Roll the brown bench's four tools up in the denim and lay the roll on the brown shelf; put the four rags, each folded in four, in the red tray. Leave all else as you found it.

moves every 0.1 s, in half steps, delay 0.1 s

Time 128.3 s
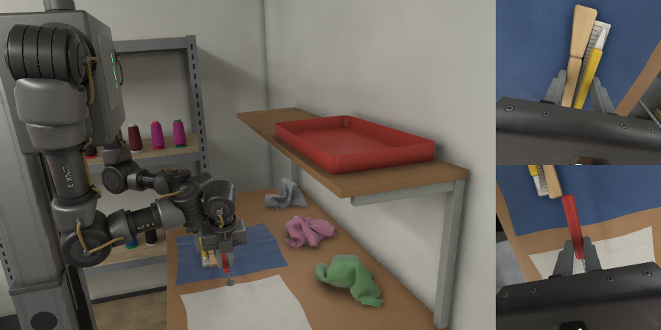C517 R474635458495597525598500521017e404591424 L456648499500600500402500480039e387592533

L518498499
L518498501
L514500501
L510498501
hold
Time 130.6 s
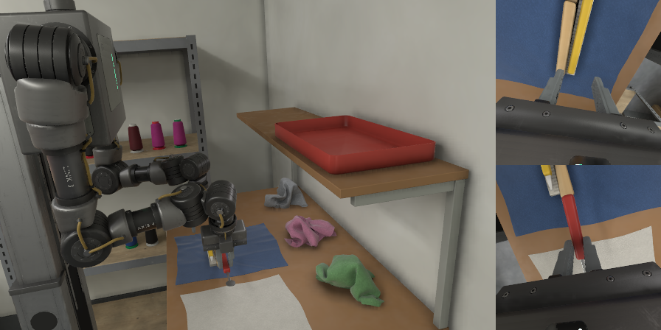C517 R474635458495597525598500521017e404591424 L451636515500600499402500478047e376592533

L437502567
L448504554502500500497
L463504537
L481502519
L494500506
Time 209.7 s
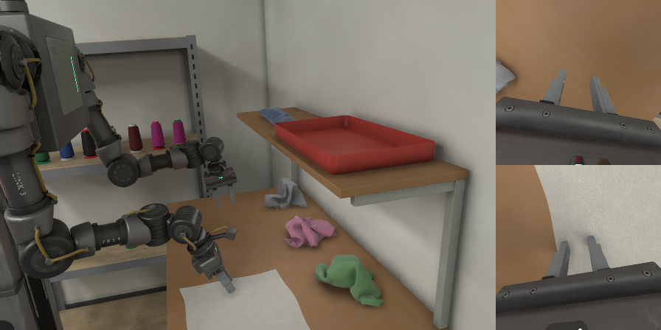C517 R477648454542590509521500402030e386591417 L471632550514599504403514479040e388587535

R486502547
R486502549
R486502549e513496517
R488502551e517498511
R488502547e519498508
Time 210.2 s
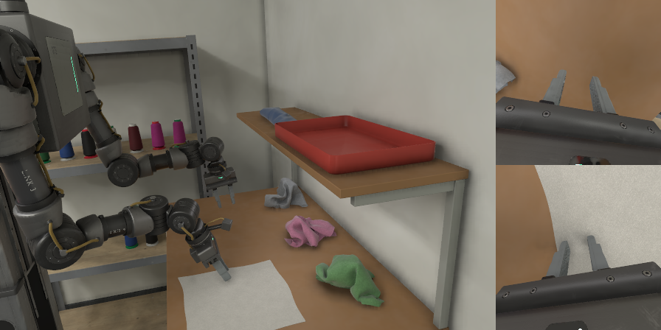C517 R473648467542590509521500402030e389590422 L471632550514599504403514479040e388587535

R488502547e521498508
R486502549e523498508
R486502549e525498508
R488502549e525496510
R488502547e525494512
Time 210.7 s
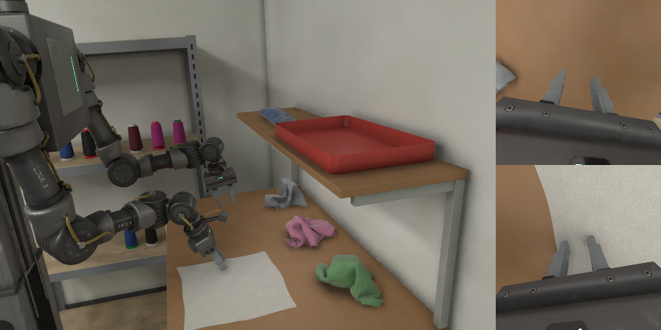C517 R471648478542590509521500402030e395590425 L471632550514599504403514479040e388587535

R486502547e525494512
R500500500500500500500e500500500
hold
hold
hold
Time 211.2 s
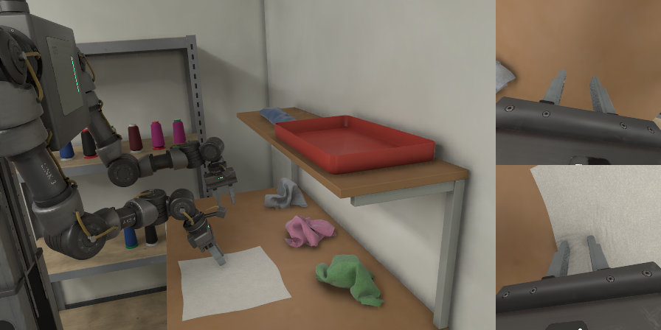C517 R469648484542590509521499402030e397589426 L471632551514599504403514479040e388587535

hold
hold
hold
Re513502487
Re535504465
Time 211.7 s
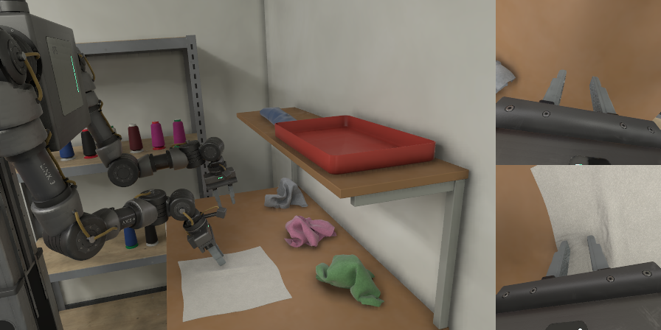C517 R469648484542590509521500402030e397589426 L471632550514599504403514479040e388587535

R502500500e550502450
Re554498450
Re552496452
Re549494458
Re547492461
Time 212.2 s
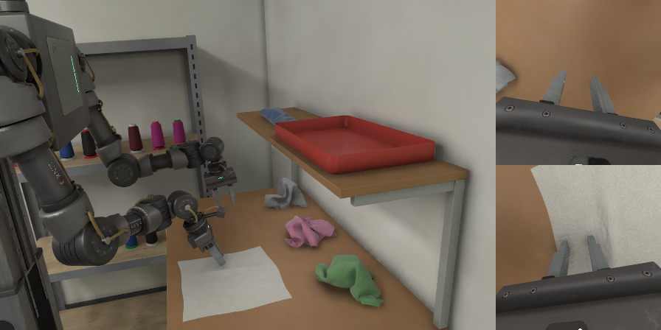C517 R469648484542590508521499402030e409589415 L471632550514599504403514479040e388587535

Re545488467
R500500500e542488471
Re540486477
R498500504e531488488
R497502514e516494505
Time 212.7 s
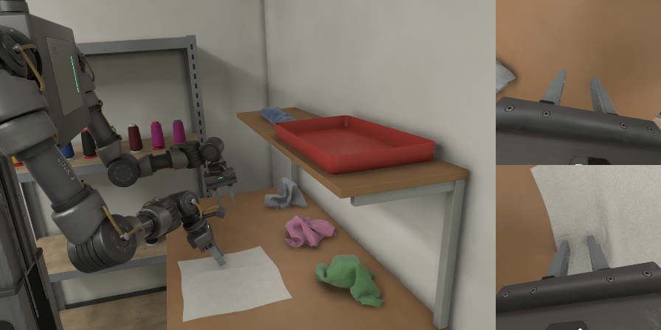C517 R469648484543590508521499402030e422586407 L471632550514599504403514479040e388587535

R494502526e506498521
R489502535
R489502543
R491502543
R489502545
